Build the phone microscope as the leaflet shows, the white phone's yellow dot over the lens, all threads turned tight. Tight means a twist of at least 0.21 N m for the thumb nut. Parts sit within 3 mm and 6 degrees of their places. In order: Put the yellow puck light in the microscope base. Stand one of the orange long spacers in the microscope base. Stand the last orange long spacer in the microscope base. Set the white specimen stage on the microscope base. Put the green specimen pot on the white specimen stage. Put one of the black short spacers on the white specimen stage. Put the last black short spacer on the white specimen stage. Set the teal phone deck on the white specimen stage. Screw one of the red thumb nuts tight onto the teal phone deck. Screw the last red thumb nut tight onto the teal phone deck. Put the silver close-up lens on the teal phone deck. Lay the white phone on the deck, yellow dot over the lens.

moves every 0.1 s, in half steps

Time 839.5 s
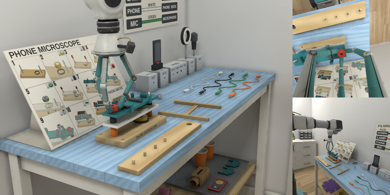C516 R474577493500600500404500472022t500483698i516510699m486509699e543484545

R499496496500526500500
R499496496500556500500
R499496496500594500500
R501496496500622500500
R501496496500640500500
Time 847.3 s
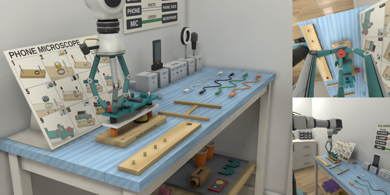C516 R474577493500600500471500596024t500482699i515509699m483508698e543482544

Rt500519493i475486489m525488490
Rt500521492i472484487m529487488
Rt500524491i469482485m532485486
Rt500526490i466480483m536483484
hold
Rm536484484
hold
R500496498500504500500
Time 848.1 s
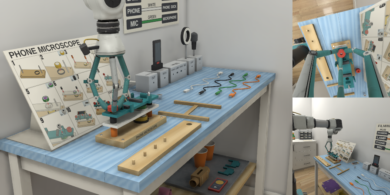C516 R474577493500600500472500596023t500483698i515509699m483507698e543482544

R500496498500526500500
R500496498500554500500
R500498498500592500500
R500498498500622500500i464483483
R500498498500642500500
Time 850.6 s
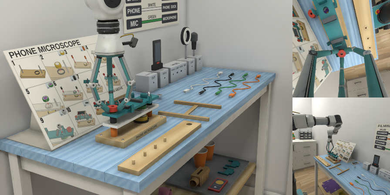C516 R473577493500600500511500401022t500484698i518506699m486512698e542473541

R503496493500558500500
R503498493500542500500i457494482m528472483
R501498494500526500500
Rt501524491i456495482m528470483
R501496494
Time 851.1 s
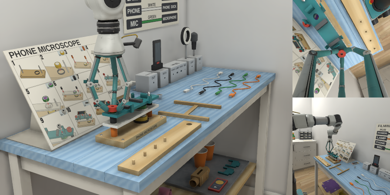C516 R473577493500600500489500401022t500484698i517506699m486512698e542472541

Ri455497482m528469483
hold
R501496494500504500500t501524491m528468482
R501496494500516500500t501523491i455498481
R501498494500526500500
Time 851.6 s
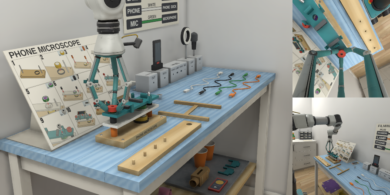C516 R474577493500600500485500401022t500484698i517507699m484509698e542472541

R501496494500526500500
Rt501523492i454499482m528471483
hold
hold
hold
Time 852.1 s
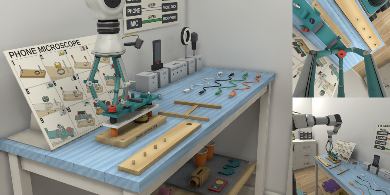C516 R474577493500600500477500403022t500484698i516507699m484508698e542472541

hold
R499496494500516500500
R499498494500528500500
R499496494500528500500
hold
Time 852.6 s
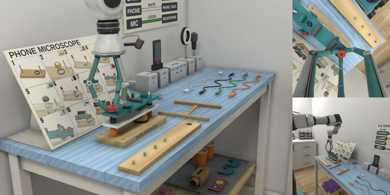C516 R474577493500600500467500406022t500484698i517507699m483508698e541472541

hold
hold
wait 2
Rt501512496i476496492m516485493
Rt500499500i500500501m500500501
Ri501501500m499500500
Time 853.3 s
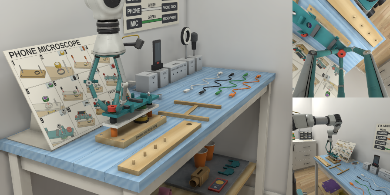C516 R474577493500600500465500406024t500483698i518506699m484509699e541472540

Rt500499500m498500500
Rt500499499i500503499m498500499
Rt500499500i501502500m498501500
Rt500499500i502502500m498501500
Ri501501500
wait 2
Rt500500499
R502500498
hold
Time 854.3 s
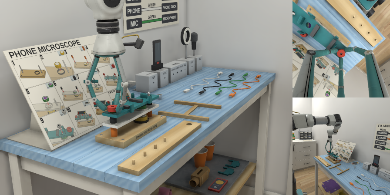C516 R474577493500600500464500407031t500479697i521509699m480510699e541471540

hold
hold
R502480500t500500501
R503460504500498500500t500496501i504503500m497502500
R503448520500486502500t500494502i504504501m496503501
R508452537500468500500
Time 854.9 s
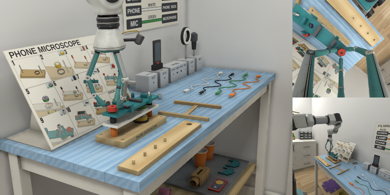C516 R474574493500600500465500406036t500477698i523511699m478511699e543469541

R512468567500444500500t500497501i501502500
R515484589500422500500t500498500m499501500
R518496607500410500500i500501500
R519502614500402500500
R519502616500400500500m500501500
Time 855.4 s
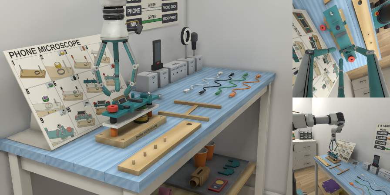C516 R476570510500600500513500401044t500472699i525514700m475514699e551470552

R519504616502400500500e554518553
R521506612502400500500e547518546
R518508607502400500500e544520540
R516516595502408500500e539524535
R512526579502420500500
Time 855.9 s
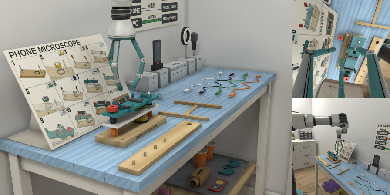C516 R480571532500600500571500429044t500472699i525514700m476514699e561474561

R511546559500444500500
R508562543
R506562527
R504552514
R501532504
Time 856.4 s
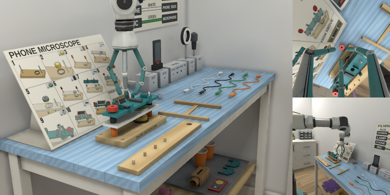C516 R481582541500600500586499449044t500472699i525514700m476514699e563480563

R502518498
R500508498
hold
hold
hold
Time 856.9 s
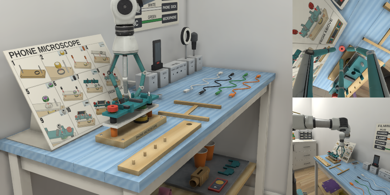C516 R481584541500600500586500449044t500472699i525514700m476514699e563482563

hold
R500514498
R500530498
R500546498
R500552498
R500554498
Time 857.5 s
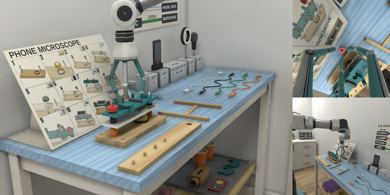C516 R481590542500600500586500448044t500472699i525514700m476514699e562485562

R500552498
R500546498
R500536498
R501522496
hold
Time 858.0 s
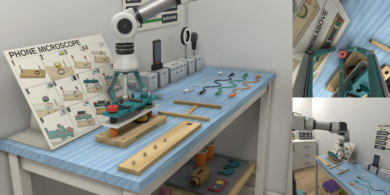C516 R481599542500600500586499449044t500472699i525514700m476514699e560490561

hold
Rt500501501i497499500m502498500
Rt500504501i495498500m504497500
Ri495497500
Rt500506500i496497500m504498500
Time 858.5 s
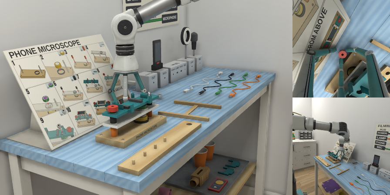C516 R481600541500600500586500448037t500475700i521512700m478512699e560491561

Rt500506500i496497500m504498500
Rt500506500i495497500m504498500
Rt500506500i499500500m500501500
Rt500506500m500501500
Rt500503498i494497498m505497498
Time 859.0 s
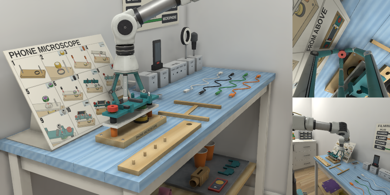C516 R481600541500600500586500448027t500485700i519510700m480512700e560491561

Rt500506497i486492495m514491495
Rt500507497i484491495m517490495
R502498498i486494495m516493495
hold
Ri486495496
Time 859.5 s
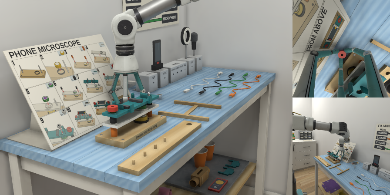C516 R481600541500600500586500448024t500485699i516508699m481509699e560491561

hold
hold
R500476498
R500454498
R500420498
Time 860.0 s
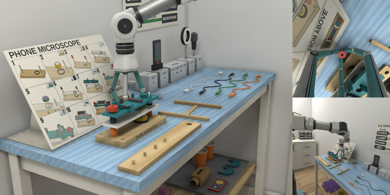C516 R481597542500600500586500448024t500485699i517509699m481510699e561490562

R504394497m516495496e518440512
R509378493500496500500
R517374489500486500500
R522400487500462500500
R524430486500434498500i485495495m516493495
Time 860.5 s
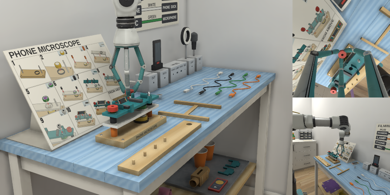C516 R482577541499600500589501454024t500486699i517509700m482511700e565477564

R526458484500414498500
R526472484500404498500
R528480484500400498500
R530482483500398500500i484495495m518493494e516494510
R530486483500398500500t500508497i482494494m519492493
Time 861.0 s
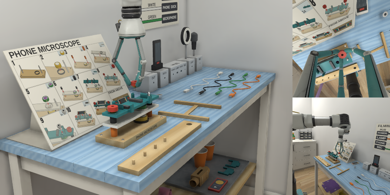C516 R487571538501600500599500513024t500486699i517509700m481510700e569475567

R534488481502398500500t500510497i480493493m521491492
R534490481502398498500i479492493m522491492
R535490479502398498500m521492493
R534490481500400498500i480493493
R532492481500402498500
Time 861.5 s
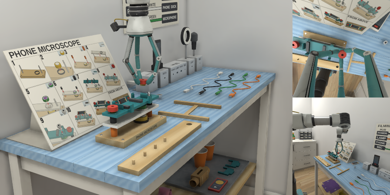C516 R494569535501600501569499573023t500486698i516509700m482511700e572474569

R526494484500412498500
R520498487500424500500e511502506
R517506489500448500500t500507498i482494494m519494494e509500505
R513514492t500504499i485496495m516495495e505506503
R509518493i484495495
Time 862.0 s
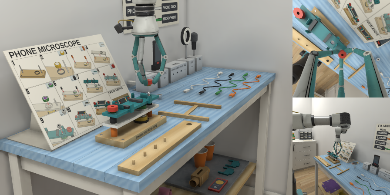C516 R498570533501600501529499596023t500486699i516510700m482511700e575475570

R505516495m517494495
R503512495m518494494
R502506498
hold
hold
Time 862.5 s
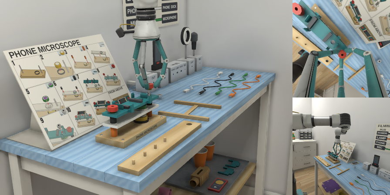C516 R498572533501600501527499596024t500486699i516510700m482511700e575476570

hold
R499504494502500500500
R499510492504500499500
R499514492
R499514494
R500512498
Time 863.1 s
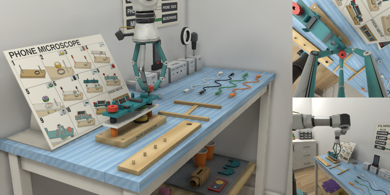C516 R498574532501600503527497596024t500486699i516510700m482511700e573477569

R502512498
R502512498
R502510498
Rt500504499i483496495m519494494
R500504498
